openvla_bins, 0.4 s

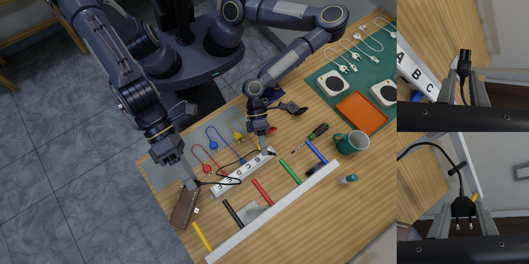R -16 114 533, 51 85 13, -2 16 -99, 34. L 233 67 816, 21 97 14, -19 18 -96, 18. Base. Camera 938, -3 -35 -94

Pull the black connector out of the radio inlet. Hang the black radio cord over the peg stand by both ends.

130 129 124 126 127 126 1 132 127 128 127 124 125 0 128 128 128
